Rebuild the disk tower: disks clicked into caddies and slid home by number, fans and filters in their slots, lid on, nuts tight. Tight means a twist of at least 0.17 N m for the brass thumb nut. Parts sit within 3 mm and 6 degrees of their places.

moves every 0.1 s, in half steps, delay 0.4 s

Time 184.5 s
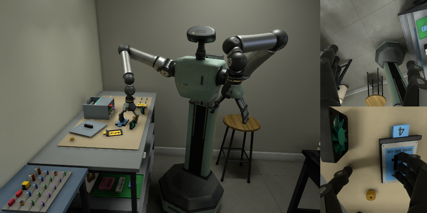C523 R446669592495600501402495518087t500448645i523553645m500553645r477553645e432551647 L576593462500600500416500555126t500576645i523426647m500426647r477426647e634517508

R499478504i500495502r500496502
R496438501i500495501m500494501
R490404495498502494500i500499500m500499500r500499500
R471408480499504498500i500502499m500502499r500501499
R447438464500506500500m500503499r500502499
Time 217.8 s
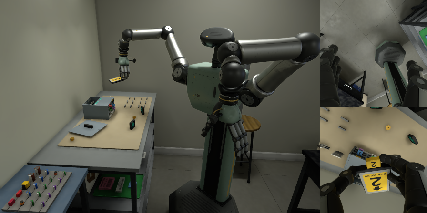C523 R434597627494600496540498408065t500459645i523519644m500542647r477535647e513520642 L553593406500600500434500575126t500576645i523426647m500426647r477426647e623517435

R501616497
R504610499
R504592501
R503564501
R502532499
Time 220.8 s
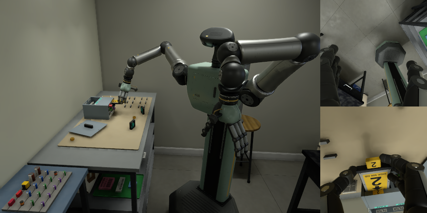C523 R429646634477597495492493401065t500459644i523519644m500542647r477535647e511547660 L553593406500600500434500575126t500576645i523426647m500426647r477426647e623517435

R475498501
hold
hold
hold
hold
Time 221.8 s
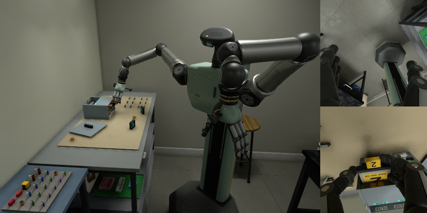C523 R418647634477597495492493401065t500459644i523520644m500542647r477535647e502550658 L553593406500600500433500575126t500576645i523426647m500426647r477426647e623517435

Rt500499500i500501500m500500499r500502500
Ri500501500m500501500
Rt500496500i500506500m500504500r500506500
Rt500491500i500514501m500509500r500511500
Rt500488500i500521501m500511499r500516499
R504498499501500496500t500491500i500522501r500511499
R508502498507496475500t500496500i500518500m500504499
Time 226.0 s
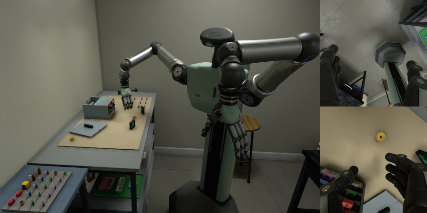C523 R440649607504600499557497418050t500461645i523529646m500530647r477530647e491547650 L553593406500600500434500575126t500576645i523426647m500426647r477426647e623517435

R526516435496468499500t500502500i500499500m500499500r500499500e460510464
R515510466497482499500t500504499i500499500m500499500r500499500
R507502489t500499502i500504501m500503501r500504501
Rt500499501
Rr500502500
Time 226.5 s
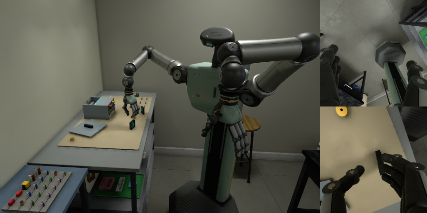C523 R452651578506600498589493455031t500473645i523522646m500522646r477522646e478553641 L553593405500600500433500575126t500576645i523426647m500426647r477426647e623517435

R503500501m500501500
R503512501
R503524501
R501528502498502501500
R501526502
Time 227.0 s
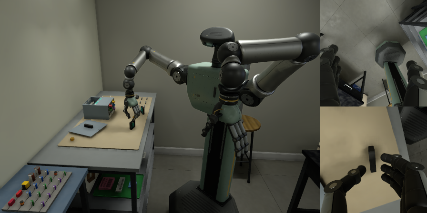C523 R454652573507600498592492462028t500476645i523522646m500522646r477522647e475553638 L553593406500600500434500575126t500576645i523426647m500426647r477426647e623517435

R503516501
hold
hold
R503498501
hold
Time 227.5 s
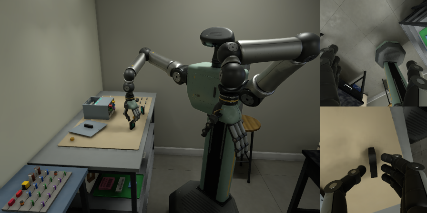C523 R454658573507600497592492461028t500476645i523523646m500522646r477523646e473557639 L553593405500600500433500575126t500576645i523426647m500426647r477426647e623517435

hold
hold
R503498503
hold
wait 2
Rt500503500i500497500m500497500r500497500
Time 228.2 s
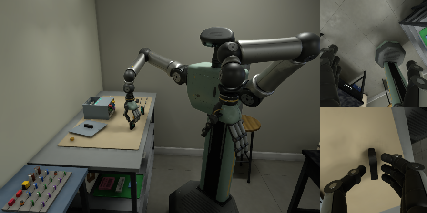C523 R454659573507600497592492461028t500476645i523523646m500522646r477523646e473557638 L553593406500600500433500575126t500576645i523426647m500426647r477426647e623517435

Rt500505500i500496500m500495500r500495500
Ri500496500
Rt500505500i500496500m500495500r500495500
Rt500504500i500496500m500495500r500495500
Rt500504500i500496500m500495500
Rt500504500i500496500m500495500r500495500
Rt500504500i500496500m500495500r500495500
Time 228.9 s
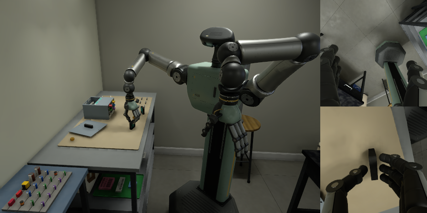C523 R454659573507600497592492461020t500480645i523519646m500518646r477518646e473557639 L553593406500600500433500575126t500576645i523426647m500426647r477426647e623517435

Rt500499500i500496500m500499500r500495500
Rt500499500i500496500r500501500
Rt500503499i500500499m500498499r500499499
Rt500509497i500499499m500496498r500498498
Rt500513496i500498499m500494498r500494498
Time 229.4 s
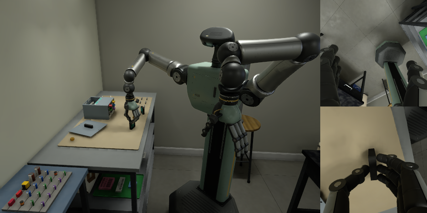C523 R454659573507600497592492461011t500484645i523514646m500513647r477513647e473557639 L553593406500600500433500575126t500576645i523426647m500426647r477426647e623517435

Rt500512496i500496499
R503488501m500494498
R503472501t500510496i500495498m500493498
R503460501
R503458501e511468496
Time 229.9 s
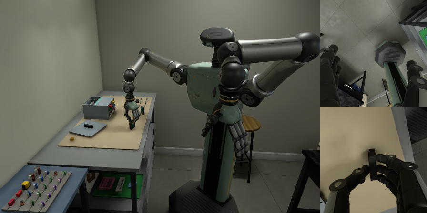C523 R454659573507600497592492461010t500485645i523513646m500512647r477512646e473557639 L553593406500600500433500575126t500576645i523426647m500426647r477426647e623517435

R503466501e510462491
Re502482493
hold
hold
hold
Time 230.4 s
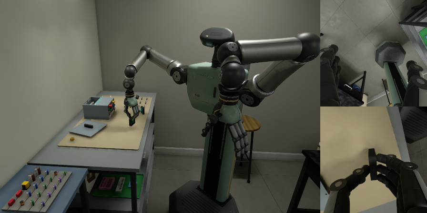C523 R454652573507600497592492461009t500485645i523513646m500512647r477512647e475552639 L553593406500600500434500575126t500576645i523426647m500426647r477426647e623517435

B502501500
B510503500
B520506500
B530509501
R498500494 B539512501
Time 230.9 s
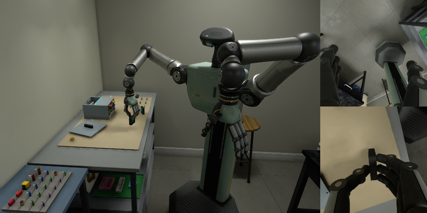C523 R454651573507600497592492461009t500485645i523513646m500512647r477512647e476550639 L553593406500600500434500575126t500576645i523426647m500426647r477426647e623517435

B547515500
B552517500
B555517501
B557517501
B556517501
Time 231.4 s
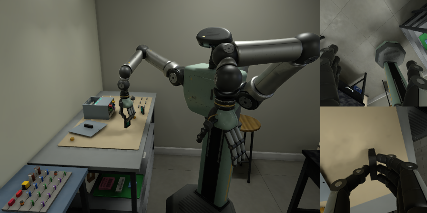C523 R446651560507600496592492462009t500485645i523513646m500512647r477512647e469550627 L545593392500600500433500575126t500576645i523426647m500426647r477426647e616517424

B553517501
B548515500
B542513500
B534511500
B524508501
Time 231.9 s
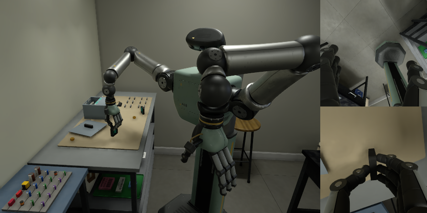C523 R429651532507600497592492462009t500485645i523513646m500512647r477512647e453550600 L529593364500600500433500574126t500576645i523426647m500426647r477426647e600517397

B514504500
hold
hold
hold
hold
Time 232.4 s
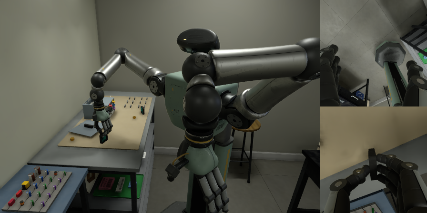C523 R419651514507600497592492462009t500485645i523513646m500512647r477512647e442550581 L519593347500600500433500574126t500576645i523426647m500426647r477426647e590517378

hold
hold
hold
hold
R497484524500498500500
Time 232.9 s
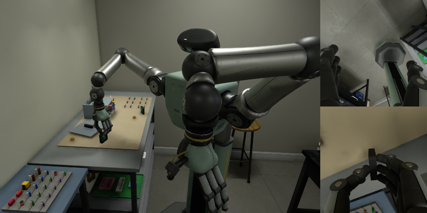C523 R419650515507600497592492462009t500485645i523513646m500512647r477512647e441550580 L519593347500600500433500574126t500576645i523426647m500426647r477426647e589517377

R488470550500496500500
R479454574500494500500
R474444592500492500500e565438522
R473438601500490500500
R471436601501490502500t500509496i500496499m500492497r500494498
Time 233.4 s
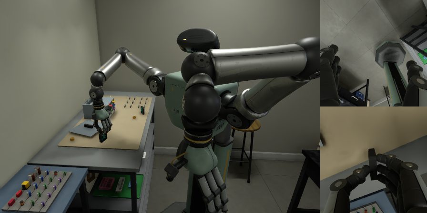C523 R418649518507600497592492463009t500485645i523513646m500512647r477512647e442550581 L519593347500600500433500574126t500576645i523426647m500426647r477426647e589517377

R470438599501490502500 L502500499
R471440601502490499500
R471446603502490499500
R469452608500490500500
R468462613500490500500
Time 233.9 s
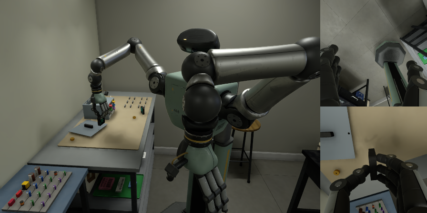C523 R410633543507600497595492471009t500485645i523513646m500512647r477512646e460535587 L519593347500600500433500574126t500576645i523426647m500426647r477426647e589517377

R468472613503490501500
R468484613503490501500
R467492615502490499500
R465498616500490500500
R465500616501490502500
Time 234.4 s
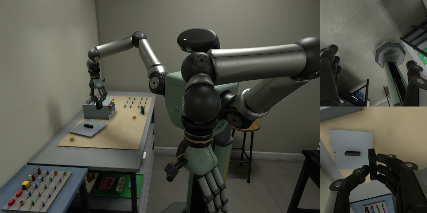C523 R400621572508600497598492480009t500485645i523513646m500512647r477512646e467526585 L519593347500600500433500574126t500576645i523426647m500426647r477426647e588517377

R466504613503490501500
R471512603503490501500
R482528569501492502500
R492540534501494502500
R499528511
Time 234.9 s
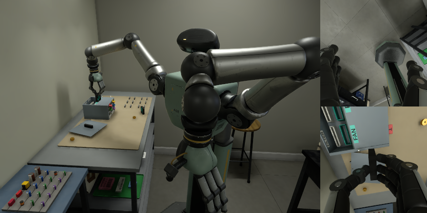C523 R390620604508600497599492489009t500485645i523513646m500512647r477512646e457528580 L519593347500600500433500574126t500576645i523426647m500426647r477426647e588517377

hold
hold
hold
hold
hold
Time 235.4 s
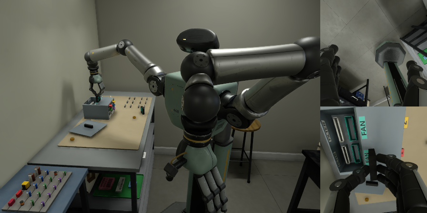C523 R385628617508600498600492494009t500485645i523513646m500512647r477512646e448537579 L519593347500600500433500574126t500576645i523426647m500426647r477426647e588517377

R482498502502498499500
R461500502502494499500
R451506503
R453512502
R470522503
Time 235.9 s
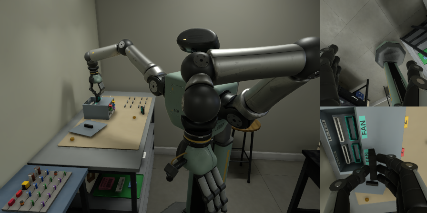C523 R385627617508600498600492494009t500485645i523513646m500512647r477512646e448537579 L519593347500600500433500574126t500576645i523426647m500426647r477426647e588517377

R486532502
R498536501
R502534499
R504520499
R502506499
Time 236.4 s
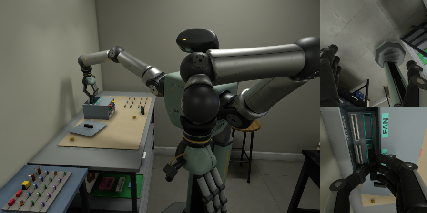C523 R374632617509600499600491496009t500485645i523513646m500512647r477512646e436547572 L519593347500600500433500574126t500576645i523426647m500426647r477426647e588517377

hold
hold
hold
hold
R504496499
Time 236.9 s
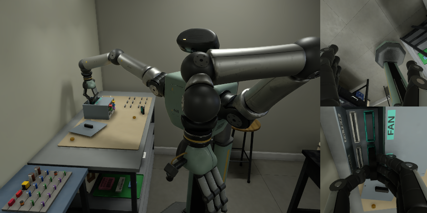C523 R373638617508600499600492496009t500485645i523513646m500512647r477512646e435551573 L519593347500600500433500574126t500576645i523426647m500426647r477426647e588517377

R506496498
hold
R504496499
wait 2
R503504501
R503512501
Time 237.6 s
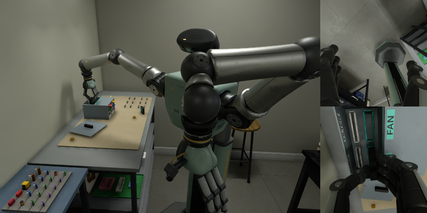C523 R373638617508600499600492497009t500485645i523513646m500512647r477512646e435550573 L519593347500600500433500574126t500576645i523426647m500426647r477426647e589517377

R500520500499500496500
R499522498498500492500
R502514499
hold
R504496499
hold
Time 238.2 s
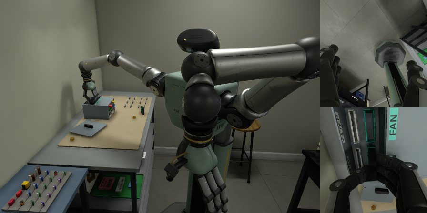C523 R373641617510599499599490497009t500485645i523513646m500512647r477512646e434553573 L519593347500600500433500574126t500576645i523426647m500426647r477426647e588517377

R502498499
R502506499
R502512499
R504508501
hold
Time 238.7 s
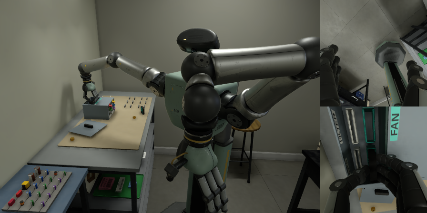C523 R373643617512599498599488497009t500485645i523513646m500512647r477512646e432555572 L519593347500600500433500574126t500576645i523426647m500426647r477426647e589517377

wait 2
Rt500505498i500498499m500496498r500498499
Rt500500501i500499500m500499500r500499500
Rt500499500i500501500m500501500r500501500
hold
Rt500499499i500502500m500502500r500502500
Ri500502500m500502500r500502500
Rt500497500i500505500m500504500r500504500
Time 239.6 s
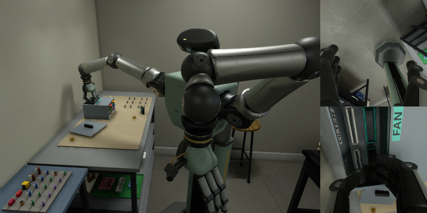C523 R373644617512599498599488497011t500483645i523513646m500512647r477512646e432556572 L519593347500600500433500574126t500576645i523426647m500426647r477426647e588517377

Rm500505500r500505500
Rt500499500i500505500
Ri500505501m500505501r500505501
Ri500505501
R506500500e504488499
Re505478496
R506500500500500500500i500504502m500503501
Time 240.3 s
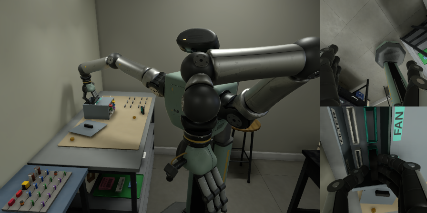C523 R372644617512599498599488497016t500481645i523516645m500515646r477515646e432556572 L519593347500600500433500574126t500576645i523426647m500426647r477426647e588517377

Re505480496
hold
hold
R506502498i500503501r500501501e500490494
Rm500501501r500500501e500490492
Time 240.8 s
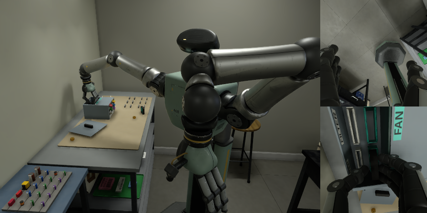C523 R372644617512599498599488497018t500481645i523518646m500517647r477517646e433554572 L519593347500600500433500574126t500576645i523426647m500426647r477426647e589517377

Ri500502501
hold
Rr500499500e494506495
Rm500500499
Rm500499500r500498499e493516498
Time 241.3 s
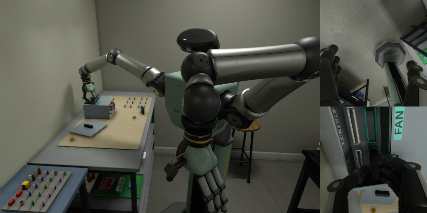C523 R372644617512599499599488497019t500481645i523518647m500518647r477518647e433550570 L519593347500600500433500574126t500576645i523426647m500426647r477426647e589517377

R504502499i500502500e492524500
Rm500499500e496524508
Ri500502500r500498499e497526509
R504502499e497530511
R504500499e500528513
